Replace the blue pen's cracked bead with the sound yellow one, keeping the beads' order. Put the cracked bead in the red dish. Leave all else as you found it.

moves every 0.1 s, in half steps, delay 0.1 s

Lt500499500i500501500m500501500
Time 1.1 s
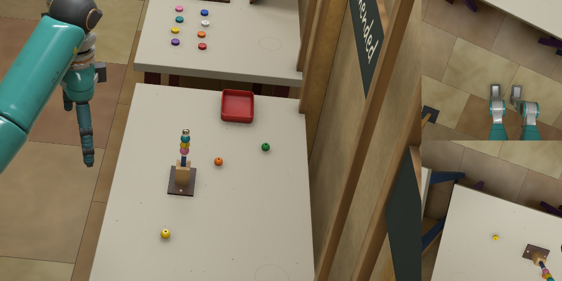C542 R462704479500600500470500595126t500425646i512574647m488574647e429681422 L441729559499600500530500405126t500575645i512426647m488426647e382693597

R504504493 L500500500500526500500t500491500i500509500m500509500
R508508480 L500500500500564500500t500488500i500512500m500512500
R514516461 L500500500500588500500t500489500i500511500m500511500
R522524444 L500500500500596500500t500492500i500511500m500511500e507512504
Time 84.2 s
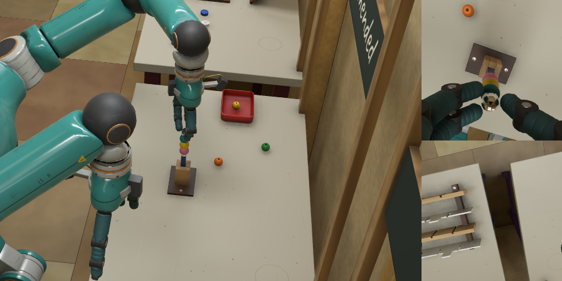C542 R481712429500600500522500598126t500425646i512574647m488574647e420689403 L509748534500600500533500406015t500517646i512484647m488484646e479705601

L501500501500390500500
L501500501500388500500
L501500501500388500500
L501500501500390500500e490482499
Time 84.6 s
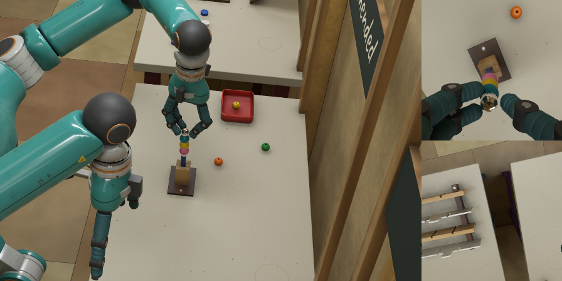C542 R481712429500600500522500598126t500425646i512574647m488574647e420689403 L509748535500600500592500460015t500517646i512484647m488484646e477702601

L499500501499390501500
L499500501499388501500
L500500503500388500500
L500500503500390500500
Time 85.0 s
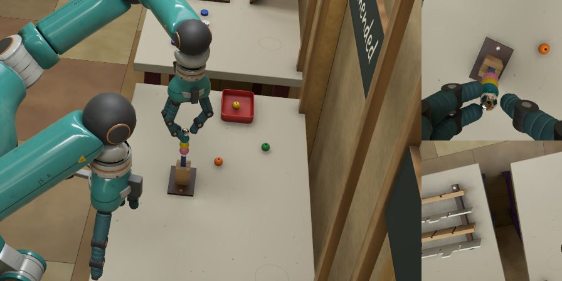C542 R481712429500600500522500598126t500425646i512574647m488574647e420689403 L509748535500600500591500541015t500517646i512484647m488484646e475699601

L499500501500390500500
L497500500500388500500
L497500500500388500500
L499500499499396499500
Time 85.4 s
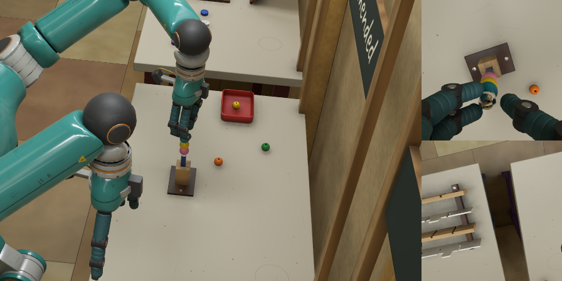C542 R481712429500600500522500598126t500425646i512574647m488574647e420689403 L509748535500600500532500595015t500517646i512484647m488484646e474697600

L500500500497434500500
hold
L501500501500496500500
L500500500
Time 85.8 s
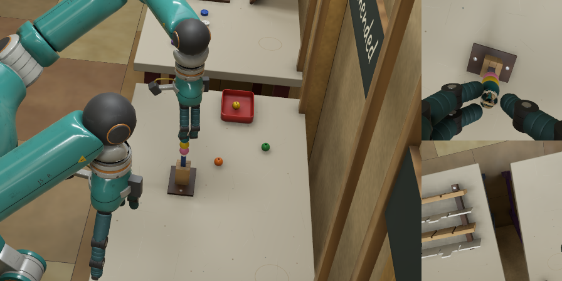C542 R481712429500600500522500598126t500425646i512574647m488574647e420689403 L509748535500600499483501598015t500517646i512484647m488484646e473696601

hold
Lt500495500i500504500m500503500
Lt500494500i500505500m500504500
Li500505500
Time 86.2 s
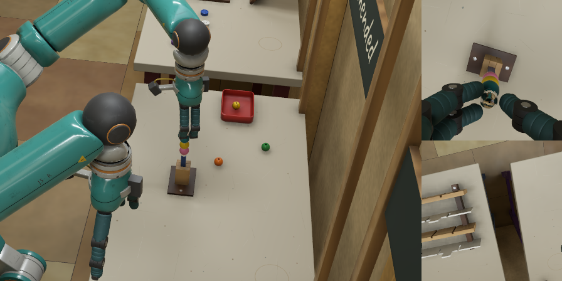C542 R481712429500600500522500598126t500425646i512574647m488574647e420689403 L509748535500600500482500598012t500515646i512486647m488485646e473696600

Lt500499500i500501500m500504501
Lm500504500
Lm500505500
Lm500506499
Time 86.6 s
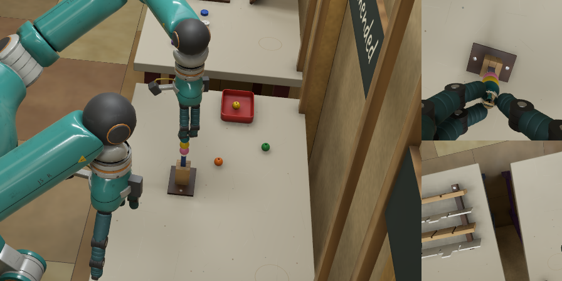C542 R481712429500600500522500598126t500425646i512574647m488574647e420689403 L509748535500600500483500598008t500513646i512487647m488489647e473696600

Lt500497499i500503499m500501500
Lt500493497i500505498m500502498
Lt500491496i500506497m500503498
L500500500500508500500t500492497i500506498
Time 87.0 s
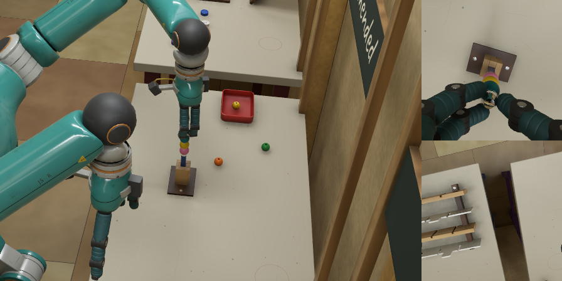C542 R481712429500600500522500598126t500425646i512574647m488574647e420689403 L509748535500600500483500598006t500512646i512487647m488491646e473696600

L500500500500546500500
L500500500500586500500m500504498
L503500500500606500500i500507498
L503500500501612499500m500505498
